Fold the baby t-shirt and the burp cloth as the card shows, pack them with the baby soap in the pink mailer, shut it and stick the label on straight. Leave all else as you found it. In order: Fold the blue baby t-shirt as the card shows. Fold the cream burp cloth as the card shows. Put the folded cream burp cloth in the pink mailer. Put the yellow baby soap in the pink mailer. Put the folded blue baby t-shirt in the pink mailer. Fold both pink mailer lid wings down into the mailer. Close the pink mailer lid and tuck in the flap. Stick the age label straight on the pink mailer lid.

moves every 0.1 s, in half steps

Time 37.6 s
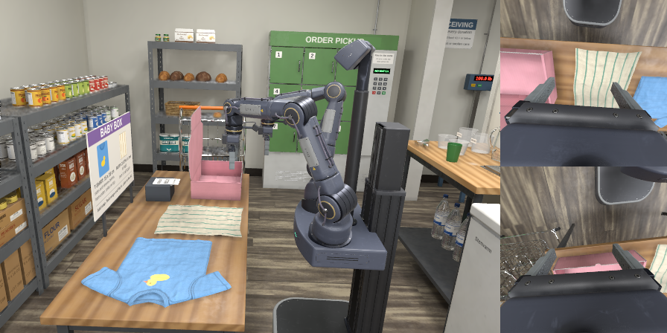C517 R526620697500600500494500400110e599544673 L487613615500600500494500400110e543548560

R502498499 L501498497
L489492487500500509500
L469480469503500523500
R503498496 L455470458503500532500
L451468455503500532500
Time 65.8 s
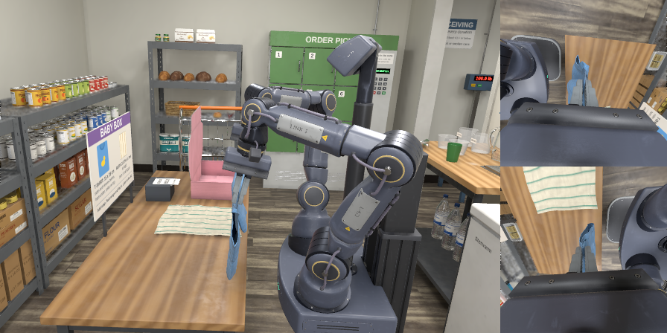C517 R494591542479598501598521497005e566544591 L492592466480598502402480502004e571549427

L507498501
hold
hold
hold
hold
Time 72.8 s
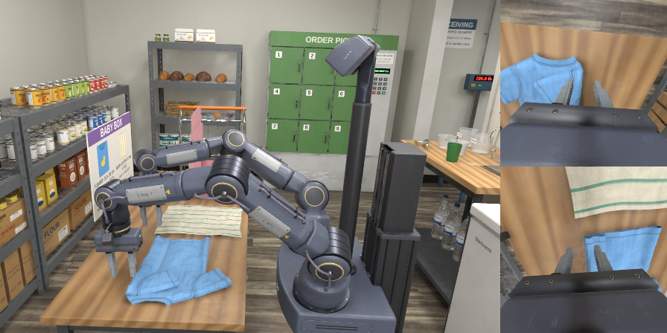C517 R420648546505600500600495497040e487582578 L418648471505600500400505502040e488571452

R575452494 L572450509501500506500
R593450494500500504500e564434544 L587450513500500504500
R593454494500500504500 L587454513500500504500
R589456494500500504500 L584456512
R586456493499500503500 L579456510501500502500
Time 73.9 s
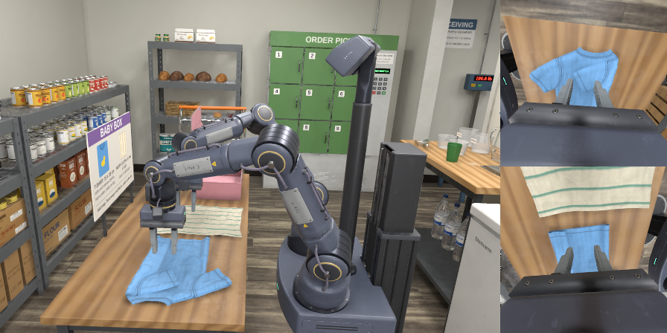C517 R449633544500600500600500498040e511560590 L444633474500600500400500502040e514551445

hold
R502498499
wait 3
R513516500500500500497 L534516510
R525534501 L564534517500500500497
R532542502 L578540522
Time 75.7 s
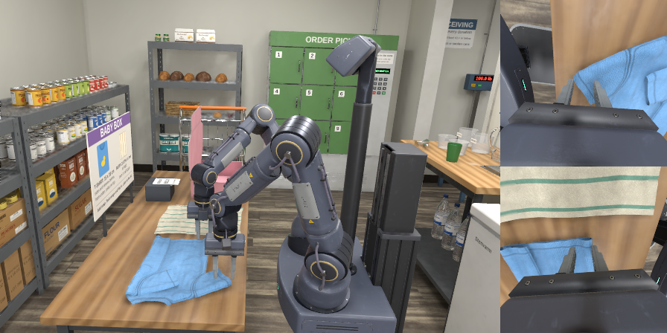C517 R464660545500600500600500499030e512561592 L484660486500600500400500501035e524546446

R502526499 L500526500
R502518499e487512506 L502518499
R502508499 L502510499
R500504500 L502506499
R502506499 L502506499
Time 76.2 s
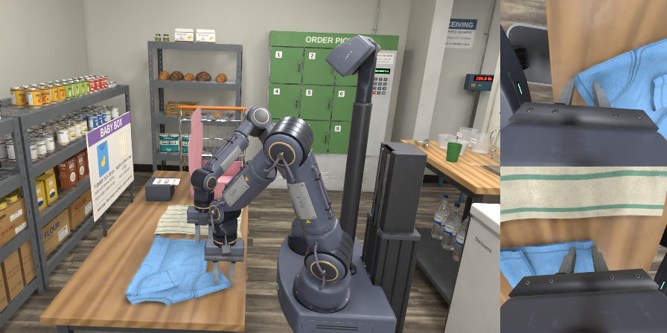C517 R464664544500600500600500499030e509563593 L484664486500600500400500501034e520547448

R502506499 L500504500
R503504501 L500504500
R501502502
hold
L502502499
hold
R502500499500500500497 L502502499500500500496
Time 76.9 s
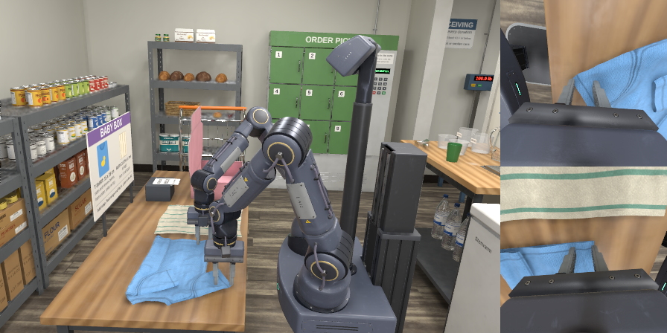C517 R464665544500600500600500499030e508564593 L484665486500600500400500501034e519548448

R500500500 L500502500
R500500500500500500492 L500502500500500500490
R498500501 L497502499500500500494
R497500499 L497500499500500500490
L497502499500500500490
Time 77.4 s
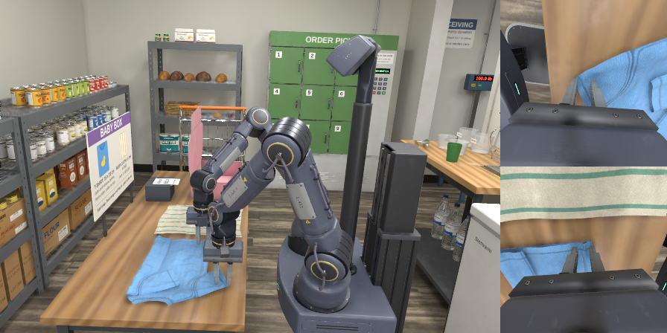C517 R463665544500600500600500499022e508564593 L483665486500600500400500501024e519548448

R498500501500500500496 L497502499500500500495
R498500501 L497500499
R497502499500500500497 L498502501
L498502501
R500500500500500500497 L497500499500500500490
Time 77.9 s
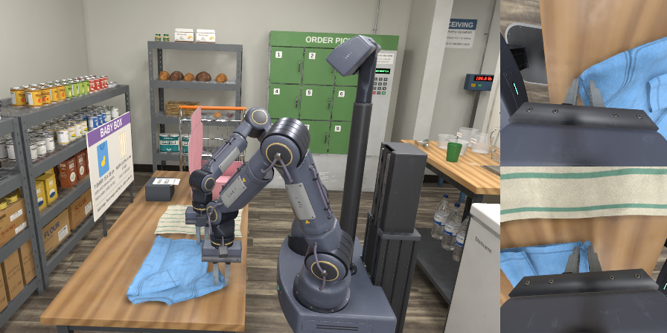C517 R463665544500600500600500499012e508564593 L482665486500600500400500501019e518548448

R498500501 L496502500500500500490
R497502499500500500494 L496502500500500500490
R496502500500500500494 L496500500
R494500501 L496502500500500500494
R496502500 L496502500
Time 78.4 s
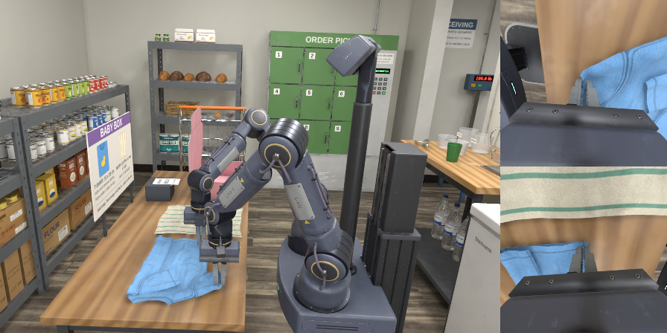C517 R461665544500600500600500499004e507565592 L481665486500600500400500501009e518548448

hold
hold
hold
L502502499500500500495
hold
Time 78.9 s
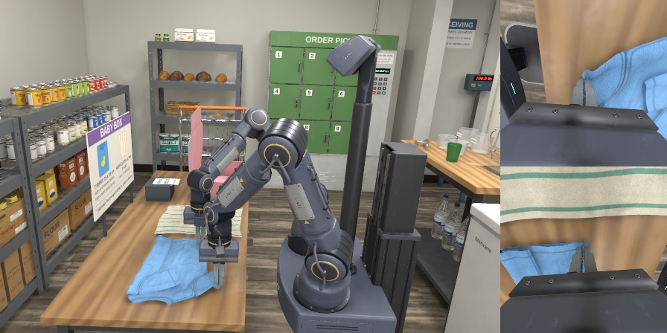C517 R461665544500600500600500499004e507565592 L481665486500600500400500501002e517548448

hold
R502496499498500496500 L500486500499500498500
R502492499498500492500 L497470499499500494500
R500490500499500489500 L491462500500500491500
R497490499499500489500 L487464500500500491500
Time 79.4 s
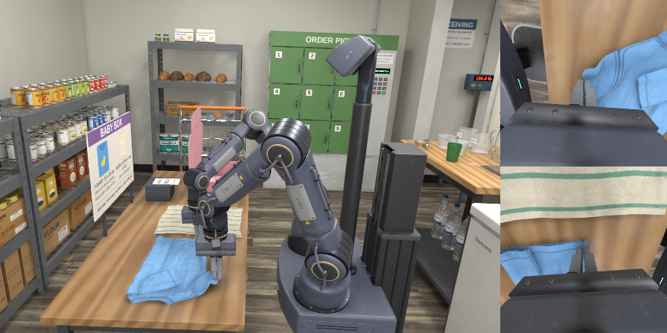C517 R461663544507600499600493499004e506566593 L479659486505600500400505501002e519548447

R497488499499500489500 L482464500498500492500
R497488499499500489500 L478466500499500494500
R497490499501500488500 L471468501501500493500
R496490500501500488500 L467472501500500491500
R494490501499500489500 L464474500498500492500
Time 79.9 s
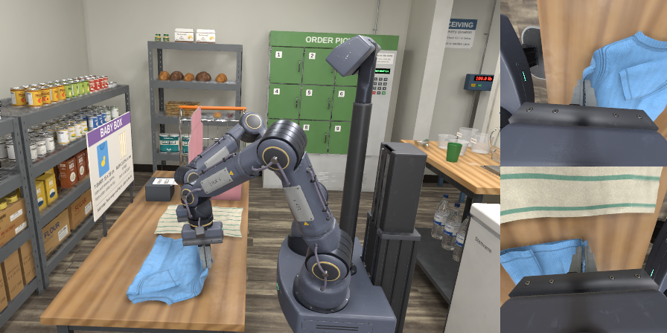C517 R459661544517598499598483499004e503569592 L471650486513599500401513500002e517549446

R493490499498500487500 L462474501498500492500
R493490499498500487500 L458478501500500491500
R493492499499500489500 L455482500500500491500
R494494501499500489500 L455488500499500494500
R494494501499500489500 L453490501499500494500
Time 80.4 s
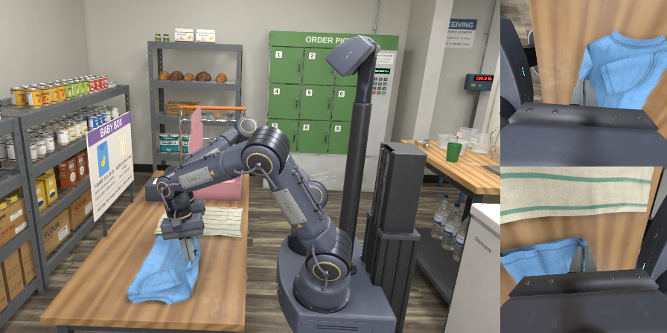C517 R457659544528596498596472499004e498573591 L459645486520598499402520500002e508553449

R491494500499500489500 L453494499498500492500
R493494499499500489500 L453496499500500491500
R494498501501500488500 L453502501500500491500
R494498501501500488500 L456506502499500494500
R493500499499500489500 L458510501499500494500
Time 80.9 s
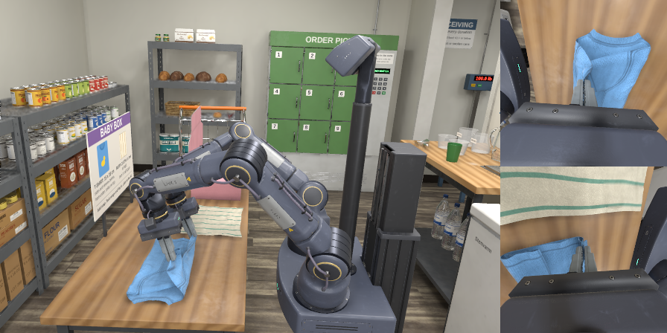C517 R454658544539592498592461499004e494578588 L446646486528596498404528500002e496562454

R496500500499500489500 L462512499499500494500
R496500500499500489500 L464516500500500491500
R496502500499500489500 L467520501500500491500
R496504500499500489500 L470524499499500494500
R497504499498500487500 L473526500499500494500
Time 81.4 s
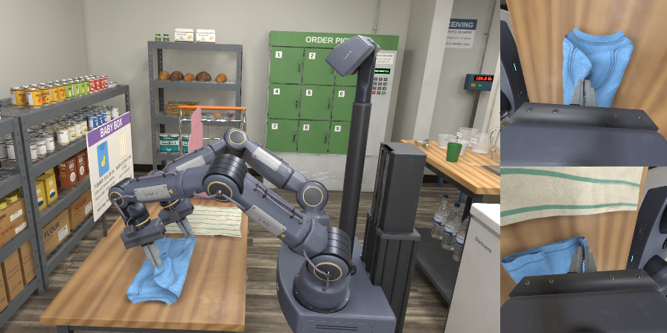C517 R453659544548588497588452500004e489583585 L436651486535594498406535500002e486573458

R497504499498500487500 L479528499498500492500
R498506501501498488500 L485530501500500491500
R500508500501498488500 L491532500500500491500
R502506499499500489500 L496532500499500494500
R503504501 L499518498
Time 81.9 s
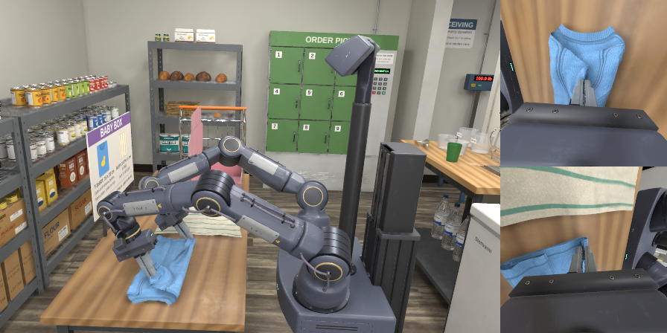C517 R452661544557582497582443500004e485589582 L432660486542591498409542500002e479584462

L502504499499500498500
hold
hold
hold
hold
R499496498500500504509 L500496500502500504513
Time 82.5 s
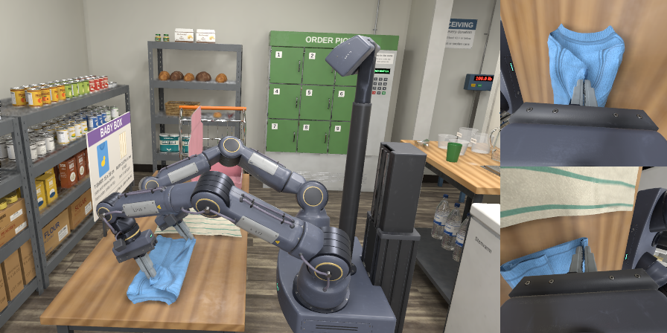C517 R452661544557582497582443500004e485590582 L432660486542591497409542500002e478585462

R497494499500500509522 L497496499501500506528
R496492500502500513500 L497494499501500506500
R496494502502500513500 L496496502499500507500
R494494501501500515500 L492496502501500511500
R491496500500500518500 L489496501503500514500
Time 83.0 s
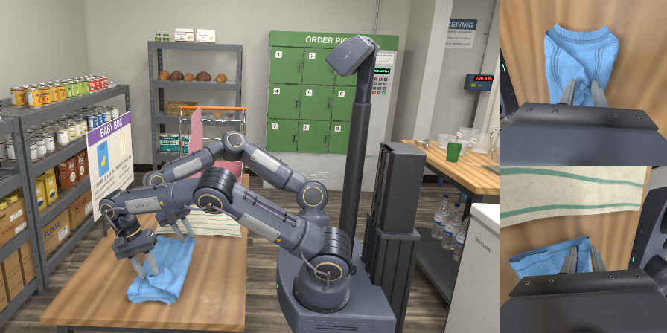C517 R450659545546589497589454500026e488585584 L430659487534594498406535500030e480582461

R491498500500500518500 L488496499501500515500
R491498500502500517500 L487496500501500515500
R489498501503500519500 L487498502501500515500
R489498501501500520500 L487498500501500515500
R487498502500500518500 L485494501501500515500
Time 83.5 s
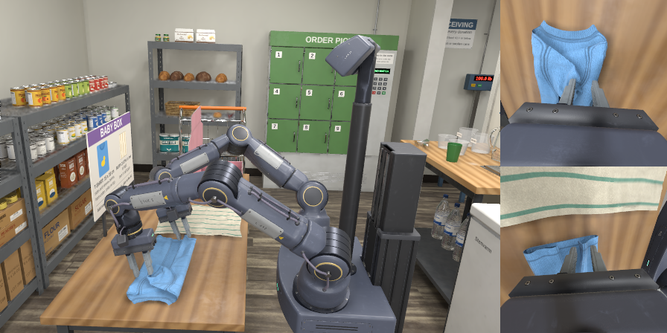C517 R447659545530595498595470500026e492579586 L426659487521598499402521500030e483577460

R485496501502500517500 L483494502500500513500
R483496502502500517500 L480494501502500513500
R482496500501500520500 L478492500502500513500
R483498502501500520500 L479492502500500513500
R483492502501500520500 L481490503500500513500
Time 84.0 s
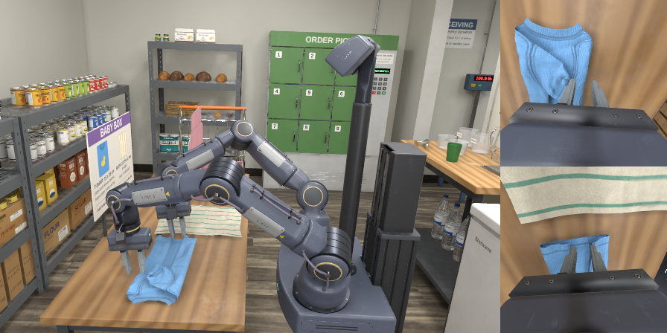C517 R442659545513599499599487499026e495575587 L420657487509600499400509501030e484575460

R487476502502500517500 L491478500501500511500
R493458499501500515500 L502466495500500509500
R496448500500500513500 L508458494500500509500
R496448500502500513500 L512456492502500508500
R499452498e515486504 L526456480501500506500
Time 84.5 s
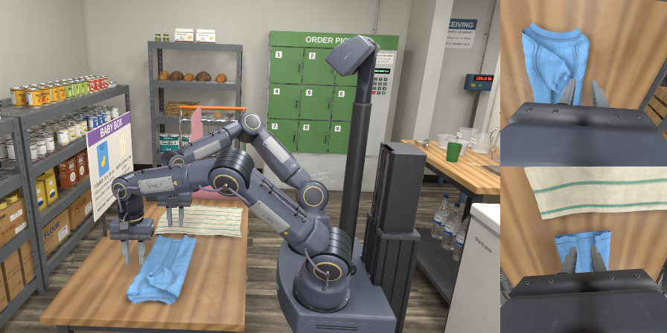C517 R439649545501600500600499499026e501568588 L420649486501600500400501501030e490568457

R502452499 L543454465
R504452500 L553452458500500500500
R505452497 L555452457
R504452498 L553454458
R504456498 L548456461
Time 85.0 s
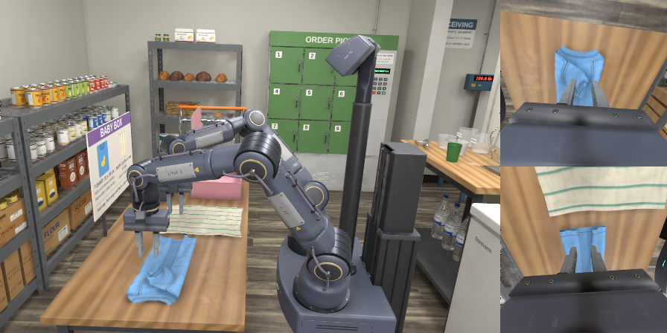C517 R440635545500600500600500499026e504565587 L434635474500600500400500501030e504557448

R504474498 L531472476
hold
hold
hold
hold
hold
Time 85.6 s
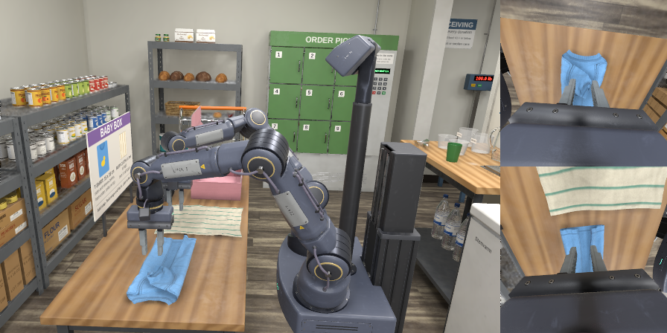C517 R440633545500600500600500499026e505564587 L437633472500600500400500501030e508554446

R500520500498502501515 L503520501500502500514
R499542498498502501530 L501542502500502500527
R501552497 L501552502
R501550497501500502540 L502550504500502500536
R503550496501502502540 L504550503e483510511
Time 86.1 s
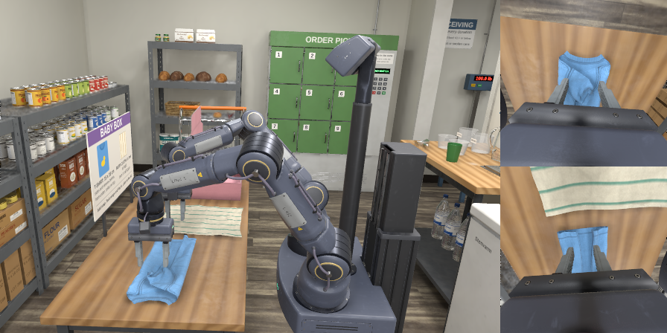C517 R439643544500600500600500498044e503566588 L437643473501600500400501502065e505556446

R501550497500502500540 L502548504501502502521
R501550497 L502550504
R501546497500502500500 L502548504
R502540499 L503538501
R503532501 L503530501
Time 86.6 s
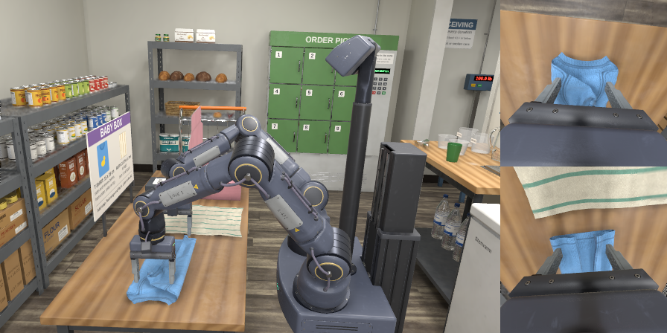C517 R439656543500600500600500497084e499571587 L437657474500600500400500503086e500559448

R503526501 L502526499
R502524499 L502526499
R502518499 L502520499
R500510500 L502510499
R500506500 L503506501
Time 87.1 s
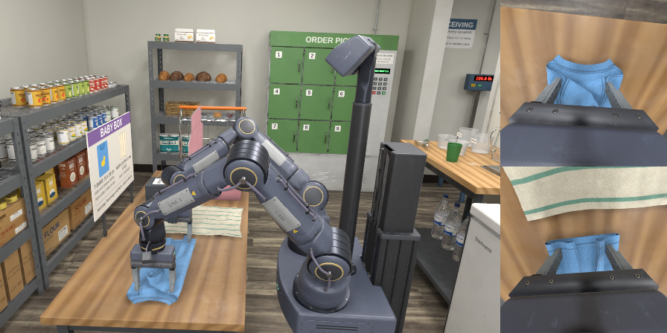C517 R439662544500600500600500497084e497573587 L437663474500600500400500503086e498561448

R503508501 L503506501
R503508501 L500506500
R502506499 L500506500
L502504499
L503502501500502500497
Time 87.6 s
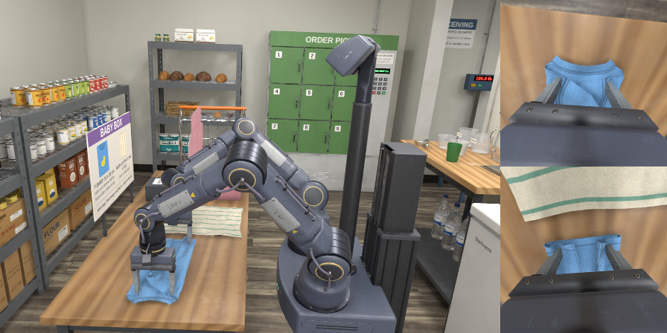C517 R439664543500600500600500497084e496573587 L437664474500600500400500503086e497562448

L503502501500502500490
L502500499500500500490
L502500499500500500490
L502502499500500500509
hold
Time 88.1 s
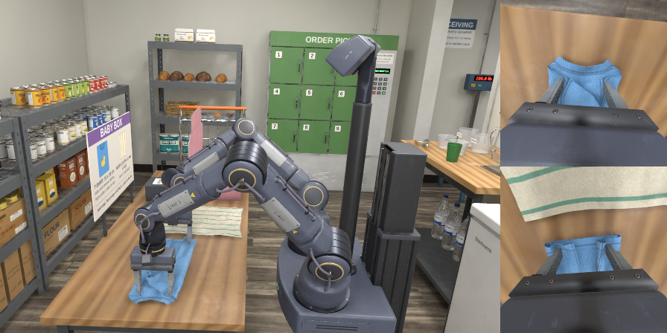C517 R439664543500600500600500497084e496573587 L437664474500600500400500503076e497562448

hold
hold
hold
R496500502500496500500 L509502500500496500500
R493500504500490500500 L517502498500490500500
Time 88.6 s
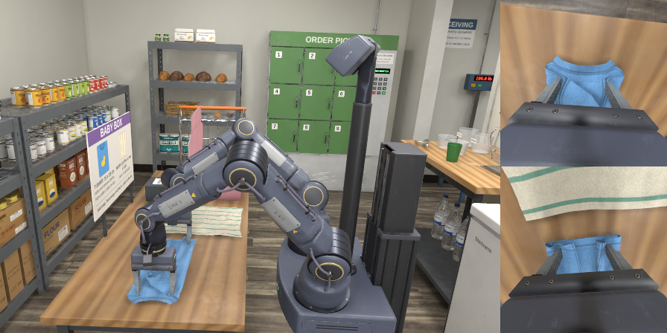C517 R439664544500600500600500499084e496573587 L437664474500600501400500501085e497562448

R490500503500488500500 L522502500500486500500
R487500502500486500500 L523502502499486498500
R485500501500484500500 L525502501499486498500
R484500499500484500500 L528502502500484500500
R483500497500482500500 L530502503500482500500
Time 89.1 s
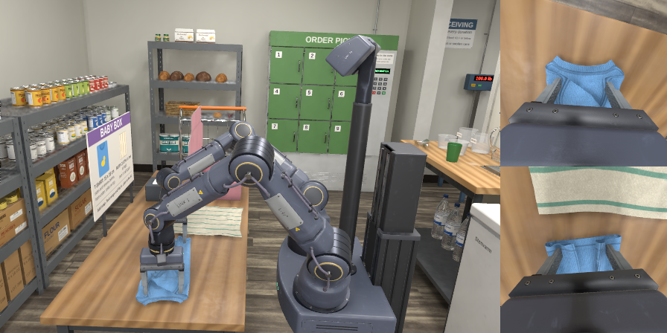C517 R435664544500600500599500511084e494576587 L443664474500600500401500489085e501559449

R483500497500480500500e485522501 L531502505500480500500
R482500495501480502500 L532502506500478500500
R480500496501480502500 L535502507499478498500
R479500495500478500500 L536502509499478498500
R479500493500478500500 L535502512500478500500
